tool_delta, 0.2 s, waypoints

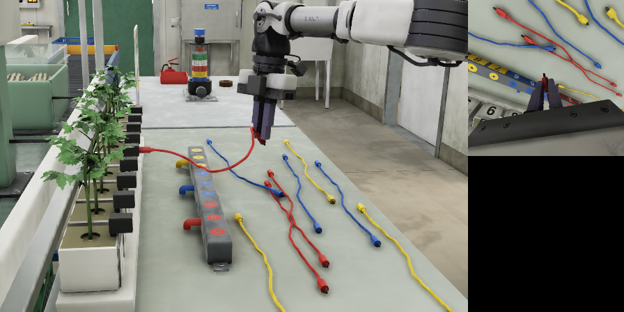R 60 289 1125, -9 99 -11, 78 0 -63, 11. Base. Camera 432, 0 29 96, 100 -2 0

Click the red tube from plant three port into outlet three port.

R401533513512446529490
